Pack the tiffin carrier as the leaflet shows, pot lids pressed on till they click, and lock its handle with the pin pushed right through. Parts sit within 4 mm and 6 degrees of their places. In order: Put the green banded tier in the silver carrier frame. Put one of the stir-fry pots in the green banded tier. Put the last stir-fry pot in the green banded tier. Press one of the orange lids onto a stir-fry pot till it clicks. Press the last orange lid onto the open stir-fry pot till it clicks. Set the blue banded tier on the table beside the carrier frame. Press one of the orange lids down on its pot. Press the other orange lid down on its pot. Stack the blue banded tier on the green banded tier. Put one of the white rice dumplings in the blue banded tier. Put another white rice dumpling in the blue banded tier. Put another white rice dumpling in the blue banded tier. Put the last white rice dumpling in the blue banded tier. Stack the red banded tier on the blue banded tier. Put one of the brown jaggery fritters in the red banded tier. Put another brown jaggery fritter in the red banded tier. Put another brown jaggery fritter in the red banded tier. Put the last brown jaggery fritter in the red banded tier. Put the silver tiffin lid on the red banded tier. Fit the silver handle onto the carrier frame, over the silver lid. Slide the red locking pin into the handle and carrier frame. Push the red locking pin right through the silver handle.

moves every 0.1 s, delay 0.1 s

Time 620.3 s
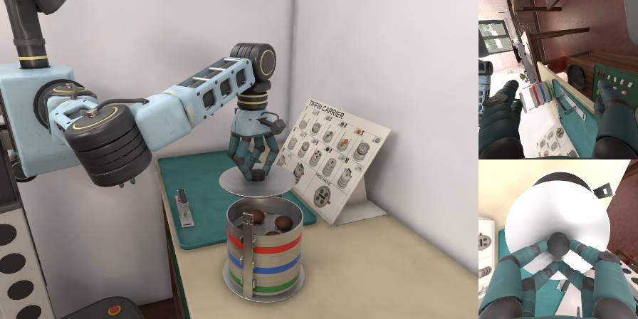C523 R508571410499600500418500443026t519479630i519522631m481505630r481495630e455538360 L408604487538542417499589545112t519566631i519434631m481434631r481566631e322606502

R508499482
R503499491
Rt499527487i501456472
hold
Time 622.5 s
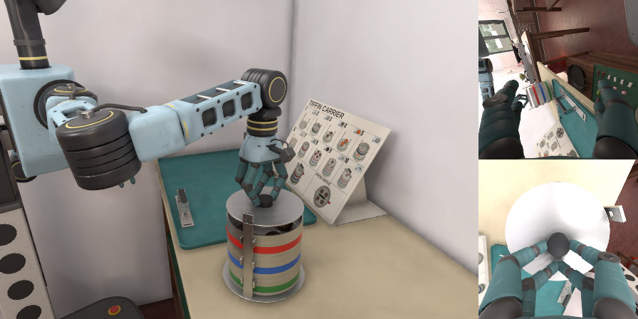C523 R511583404498600498416497445026t518479630i519521631m481505630r481495630e452539359 L408604487538542417499589545112t519566631i519434631m481434631r481566631e322606502

R498511500
R499506500
hold
R499500500
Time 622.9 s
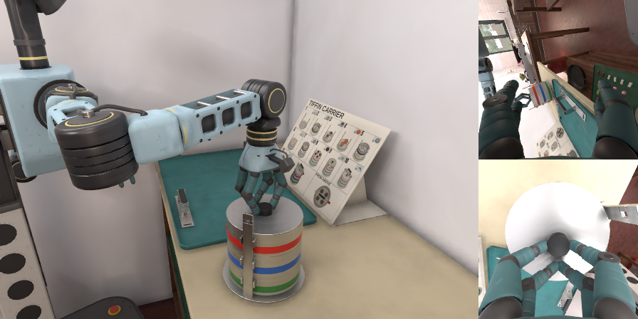C523 R511587404498600498416497445026t518479630i519521631m481505630r481495630e452539358 L408604487538542417499589545112t519566631i519434631m481434631r481566631e322606502

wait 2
Rt500514495i500475489m500480487r500520487
Rt500501500i500501500m500499500r500499500
Rt500498500i500502500m500502500r500498500
Rt500496500i500504500m500504500r500496500
Rt500490500i500509500m500515500r500486500
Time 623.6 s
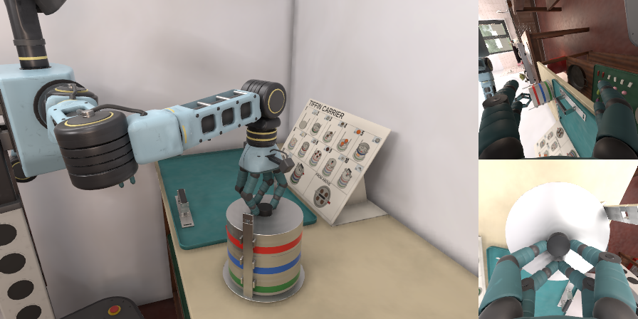C523 R511587404498600498416498445030t518478630i519524631m481506630r481493630e451539358 L408604487538542417499589545112t519566631i519434631m481434631r481566631e322606502

Rt500488501i500510500m500519501r500481501
Rt501491501i500505500m500518501r500481501
Rt501494501i500498500r500484501
R497497503i500496500r500488500
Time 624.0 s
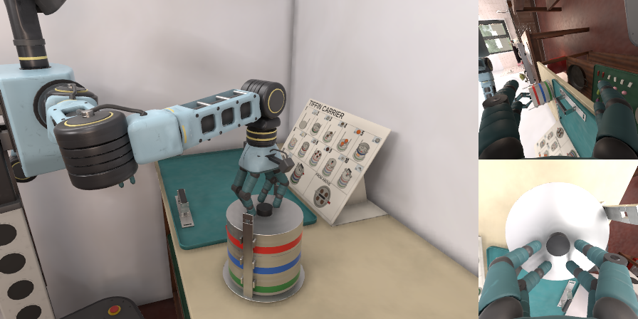C523 R511587404498600498416498445049t518467631i519532631m481522631r481479631e451539358 L408604487538542417499589545112t519566631i519434631m481434631r481566631e322606502

R494491507t500504500r500495500
R487489515500501500500r500499500
R478490524500502500500r500502500
R469495534500504500500t500505500i500498500m500499500r500504500
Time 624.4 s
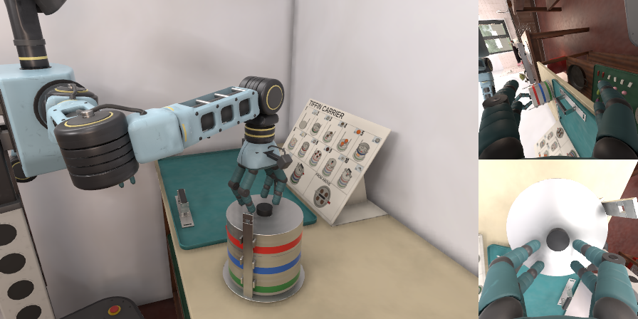C523 R509585406498600498416498445045t519468631i519528631m481527631r481470631e452539358 L408604487538542417499589545112t519566631i519434631m481434631r481566631e322606502

R462499543500506500500t500503500i500499500r500501500
R458502548501508500500t500509498i500486496m500486496r500513497
R455504552501508500500t500503500i500499500m500499500r500502500
R453505553501509500500t500510497i500486496m500486496r500515496
